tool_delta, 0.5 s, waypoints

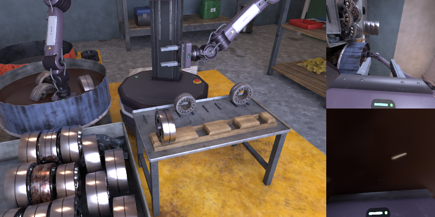R -483 663 1021, 0 100 -1, -100 0 -7, 34. L -4 347 989, -96 0 -28, 0 -100 0, 56. Base. Camera 872, -1 52 85, 100 1 0

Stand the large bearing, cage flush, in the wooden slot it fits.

R491498508499500624525 L500500500500501499500 B500500500
